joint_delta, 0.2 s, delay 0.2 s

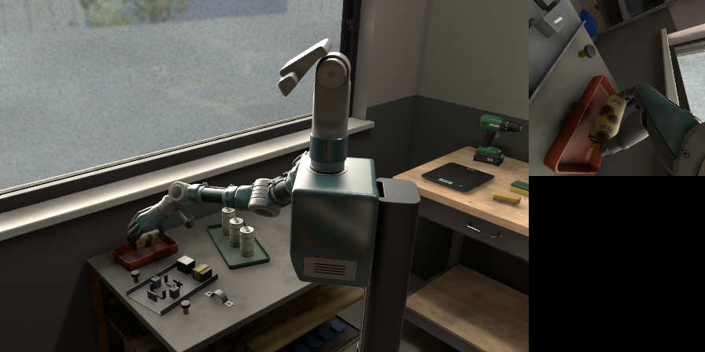R joints 37 42 -19 45 75 -42 -90, 667 -492 903, 37 -38 -85, 70 71 -1, 96, tips 16 -11 123, 21 105 125, 4 100 125, -12 97 121, -27 96 107. Torso joints 832. Base. Camera 31 973 1800, 14 -91 -39, -99 -16 1

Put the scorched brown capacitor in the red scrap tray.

R517467514419527518415487t499537503i499479504m500486500r500500500l500502499 B500500500
